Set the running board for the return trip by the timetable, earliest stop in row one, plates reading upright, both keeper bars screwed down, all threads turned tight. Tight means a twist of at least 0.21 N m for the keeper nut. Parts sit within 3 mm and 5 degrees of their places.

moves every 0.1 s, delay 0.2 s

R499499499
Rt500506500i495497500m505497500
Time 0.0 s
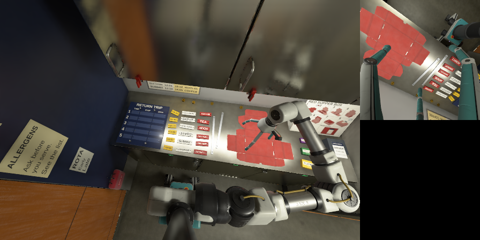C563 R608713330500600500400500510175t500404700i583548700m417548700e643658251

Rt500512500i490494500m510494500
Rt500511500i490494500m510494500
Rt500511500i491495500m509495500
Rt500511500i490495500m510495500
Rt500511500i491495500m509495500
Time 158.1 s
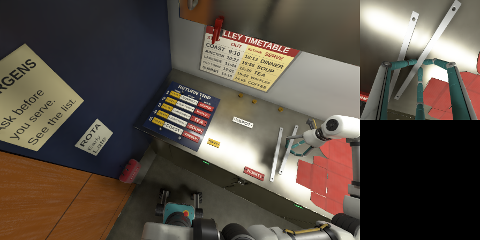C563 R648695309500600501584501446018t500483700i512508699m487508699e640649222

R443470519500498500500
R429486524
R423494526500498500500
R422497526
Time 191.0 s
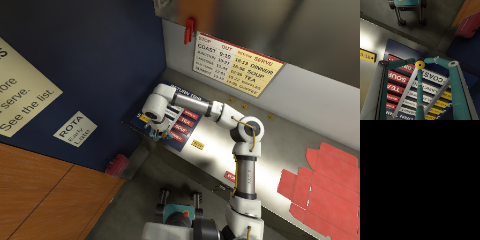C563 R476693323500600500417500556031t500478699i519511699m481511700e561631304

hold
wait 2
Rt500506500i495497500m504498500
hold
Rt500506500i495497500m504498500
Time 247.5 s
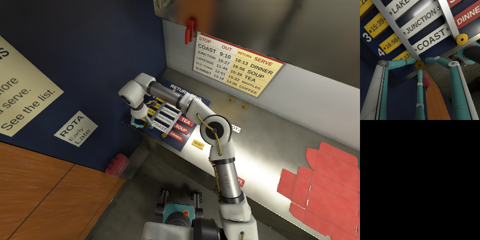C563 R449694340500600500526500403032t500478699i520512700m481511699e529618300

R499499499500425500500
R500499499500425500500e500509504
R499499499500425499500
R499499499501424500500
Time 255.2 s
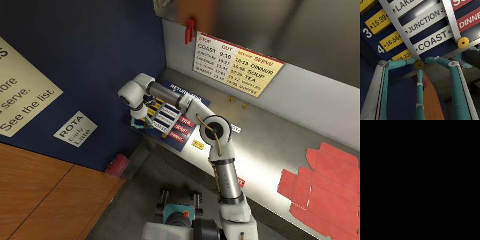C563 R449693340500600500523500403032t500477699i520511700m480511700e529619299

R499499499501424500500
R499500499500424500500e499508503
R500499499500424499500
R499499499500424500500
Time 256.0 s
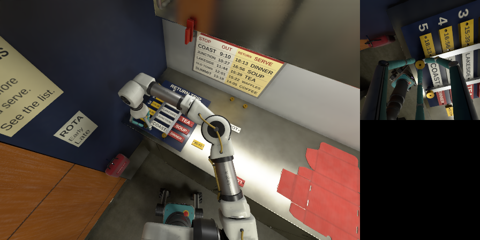C563 R449693340500600500591500542032t500477699i520511700m480511700e530625302

R499499499500423500500
R499499499500423499500
R500499499500424499500
R499499499500424500500
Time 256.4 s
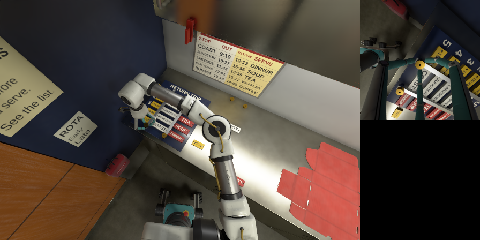C563 R449693340499600500524500597032t500477699i520511700m480511700e531627303

R500499499500428500500
R499499499500448500500
hold
hold
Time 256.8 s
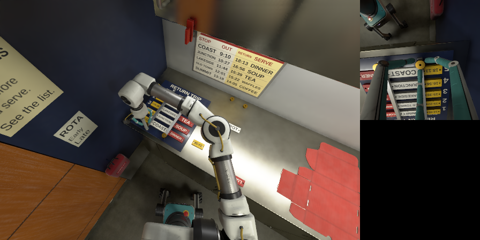C563 R449693340499600500443500582032t500477699i520511700m480511700e531630303

hold
hold
hold
hold
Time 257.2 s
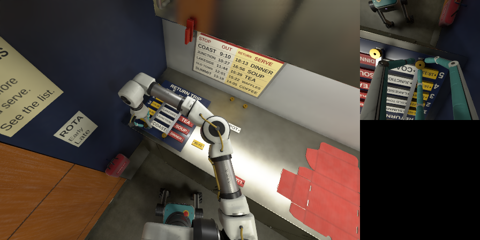C563 R449693340500600500431500572032t500477699i520511700m480511700e530630303

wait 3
Rt500504500i495498500m504497500
hold
Rt500504500i496497500m505497500
R499499499t500504501i500499500m505498500
Rt500499500i498499499m501500499
Rt500503498i492496497m506497497
Rt500507497i488493496m511494496
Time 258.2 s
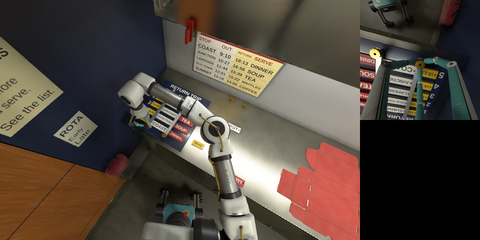C563 R449693340500600500431500572023t500482699i516509699m485508699e530630303

Ri489494497m510494497
R500499498500513500500t500507498m510494497
R500499499500536500500e499496499
R500500499500558500500t500507498i489495496m511494496
R499500499500570500500i488495496m511493496
R499500498500575500500
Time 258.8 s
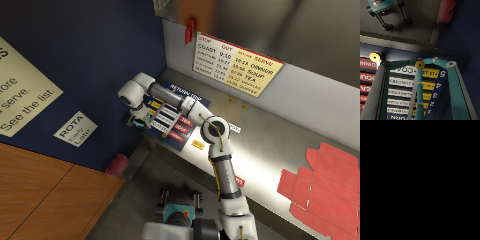C563 R449693340500600500450500586022t500482699i516508700m485509699e530629303

R499500499500576500500t500507498m511492496
R499500499500576500500t500508498i487495496
R499500499500576500500t500509497i486494495m513491495
R500500499500576500500e500492497
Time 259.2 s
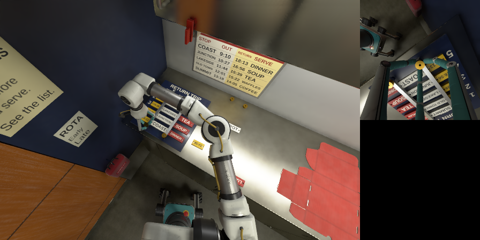C563 R449694340500600500543500590022t500483699i515509699m485509699e530627303

R499500498500576500500
R500499498500577500500i485494495
R499499498500577500500
R499499498500577500500
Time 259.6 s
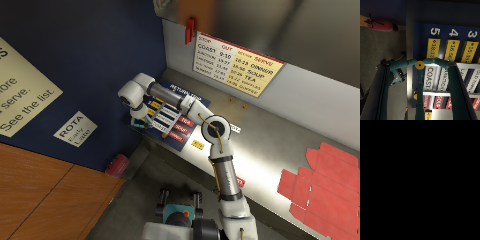C563 R449693340500600500594500535022t500483698i515508699m485508699e530623301

R499499498500576500500
R499499498500576500500
R499499499500576500500
R499499499500576500500e496491496
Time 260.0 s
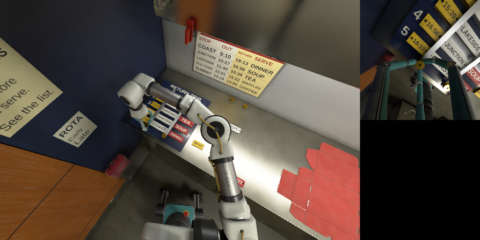C563 R449693340500600500586500449022t500483698i515508699m485508699e529621300

R499499499500576500500
R499499499500577500500
R499499499500577500500
R499499499501577500500
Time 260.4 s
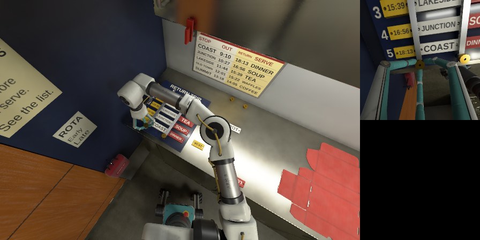C563 R449693339500600500504500400022t500483698i515508699m485508699e528617298

R499500499501576500500
R499499499500576500500
R499499499500576500500e494490494
R499499499500576500500
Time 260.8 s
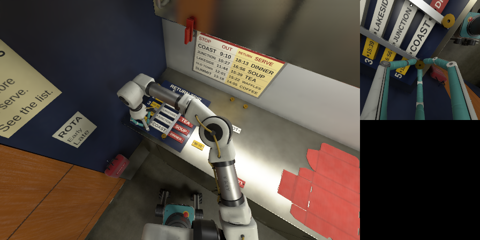C563 R449693339500600500432500426022t500483698i515508699m485508699e528613296

R499499499500576500500
R499500499500563500500
R499500499500540501500
R499499499
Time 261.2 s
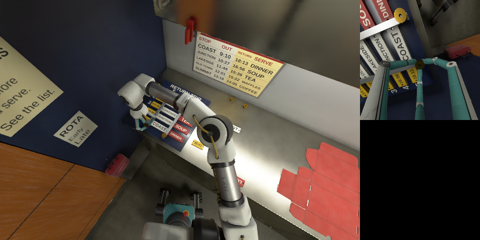C563 R449694340500600500400500505022t500483698i515508699m485508699e526610295

hold
hold
hold
Rt500507498i489496496m511493496
